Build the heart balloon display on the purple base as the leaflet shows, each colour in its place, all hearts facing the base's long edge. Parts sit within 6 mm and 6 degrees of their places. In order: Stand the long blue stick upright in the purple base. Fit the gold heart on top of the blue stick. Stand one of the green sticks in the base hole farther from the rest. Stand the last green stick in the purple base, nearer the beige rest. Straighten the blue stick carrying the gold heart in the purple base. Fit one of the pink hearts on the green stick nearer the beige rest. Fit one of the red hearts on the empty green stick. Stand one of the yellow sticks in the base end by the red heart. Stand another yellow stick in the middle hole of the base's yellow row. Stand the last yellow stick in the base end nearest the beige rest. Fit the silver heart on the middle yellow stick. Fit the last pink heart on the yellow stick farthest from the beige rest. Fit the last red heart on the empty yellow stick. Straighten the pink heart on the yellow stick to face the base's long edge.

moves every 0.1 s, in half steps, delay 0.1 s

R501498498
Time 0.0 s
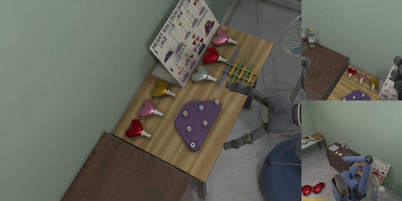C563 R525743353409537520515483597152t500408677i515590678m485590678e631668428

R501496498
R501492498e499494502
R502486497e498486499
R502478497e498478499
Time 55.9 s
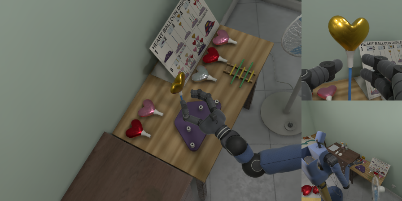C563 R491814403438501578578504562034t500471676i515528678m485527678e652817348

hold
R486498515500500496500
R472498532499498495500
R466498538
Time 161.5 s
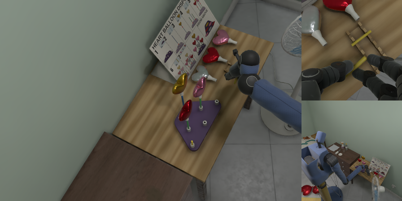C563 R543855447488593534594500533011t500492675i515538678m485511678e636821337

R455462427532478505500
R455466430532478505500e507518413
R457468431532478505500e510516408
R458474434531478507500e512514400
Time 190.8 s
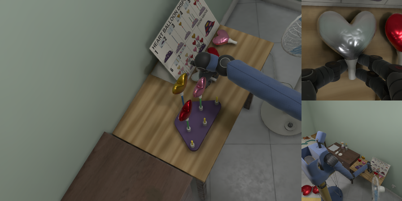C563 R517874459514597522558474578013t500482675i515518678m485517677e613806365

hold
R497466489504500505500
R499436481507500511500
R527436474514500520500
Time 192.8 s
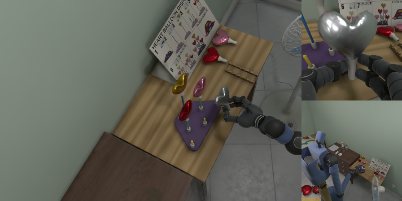C563 R530852406441547566576506564013t500482675i515518678m485517677e692814328

R433482424526498534500e459526443
R428478444528496531500e448524467
R424476472530496527500i500477490e440520492
R429482498528496523500e436516511
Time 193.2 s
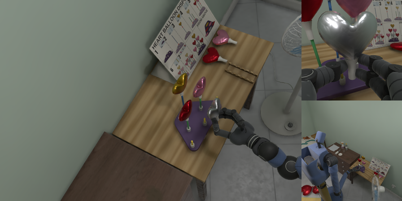C563 R515847395432520571573510567013t500482675i515518678m485517677e682819318

R444500513520498521500e441514518
R463508515511498516500e456510516
R484504507e477504512
R498500499t500521490i500481492m500485494e492500509
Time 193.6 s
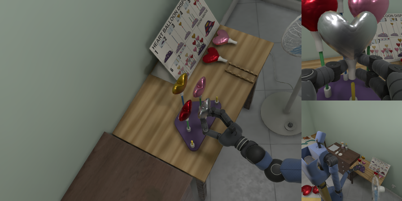C563 R506847398430506571571512569013t500482675i515518678m485517677e673821319

Rt500518493i500483494m500488496e495500509
hold
Ri500483493
hold
R498500499
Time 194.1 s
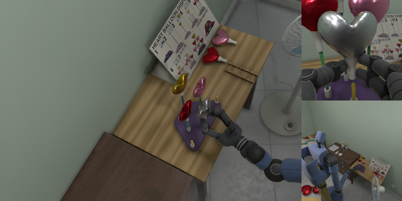C563 R506847398430506571571512569013t500482676i515518678m485517678e673821319

R499500497502500501500
R501500498
hold
R501498498
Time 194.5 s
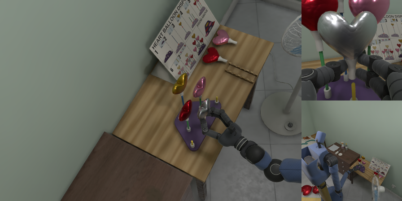C563 R506847398430505571571511569013t500482676i515518678m485517678e673821319

hold
R500504496
R502508497501500498500
R502510497
R502510497
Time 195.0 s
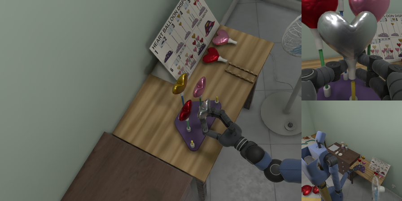C563 R507849398430505571571511569013t500482676i515518678m485517678e673821319

R500510496
R499510497
R501510498
R501510498
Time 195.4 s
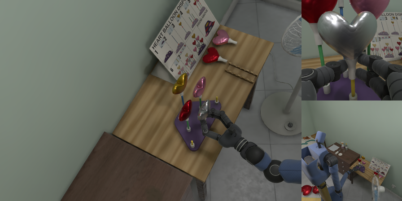C563 R507851398430505571571511569013t500482676i515518678m485517678e672821319

R502510497
R499510497
R499510497
R499510497
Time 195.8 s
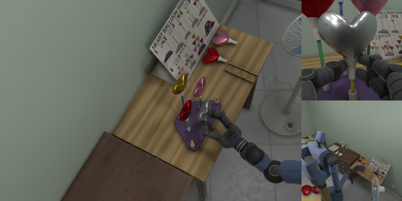C563 R507854398430505571571511569013t500482676i515518678m485517678e672821318

R500510496
R500510496
R501510498
R501510498e494500515
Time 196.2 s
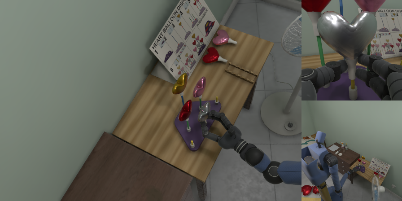C563 R507856398430505571571511569013t500482676i515518678m485517678e671821318

hold
R501498498t500521490i500481492m500485494
Rt500517492i500483493m500489496e496500500
hold
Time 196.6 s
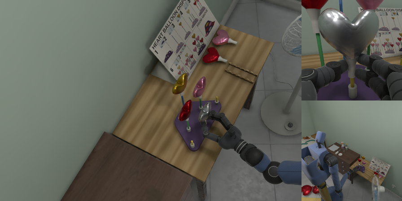C563 R507857398430505571571511569012t500483676i515518678m485516677e671821318

hold
hold
hold
R499498497t500512495i500488495m500492497
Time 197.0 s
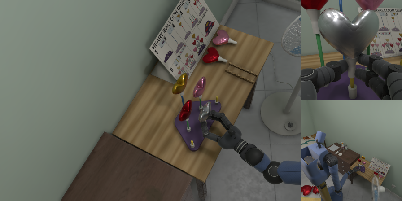C563 R507857398430505571571511569012t500483676i515518678m485516677e671821318

Rt500504499i500496499m500498499
Rt500499500i500501500m500501500
Rt500498500i500502500m500502500
Rt500497500i500503500m500503500
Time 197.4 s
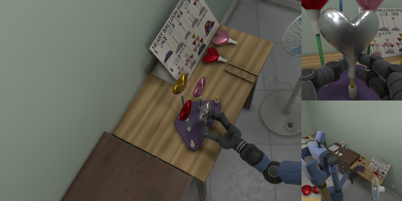C563 R507857398430505571571511569016t500481676i515520678m485518678e671821318

Rt500496500i500504500m500505500
Rt500491500i500507500m500509500
hold
hold
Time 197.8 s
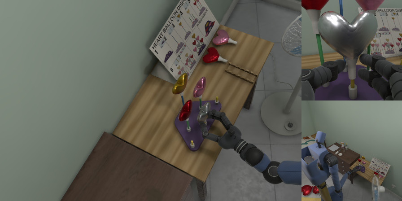C563 R507857398430505571571511569030t500473676i515526678m485525678e671821318

hold
R502498497
R508498491
R514498485
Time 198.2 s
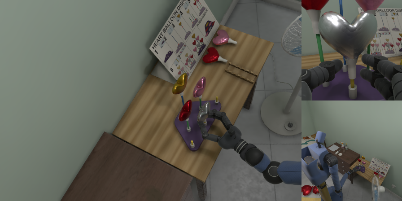C563 R507857398430505571571511569034t500471676i515528678m485527678e672821317

R521498475
R527496470
R530496464
R528496468
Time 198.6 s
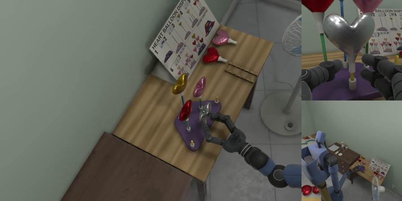C563 R512856392430506571571511570034t500471676i515528678m485527678e677820314

R519498479
R507498492
hold
hold
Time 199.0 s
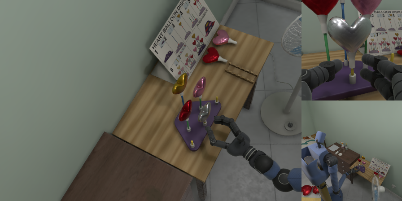C563 R515856390430505571571511570034t500471676i515528678m485527678e679820312

hold
R527492497494502490500t500501501i500497500m500498501e522492513
R554486504492506479500t500502500i500497499m500498500e546486513
R574482525490510473500t500511497i500490497m500491498e553482517
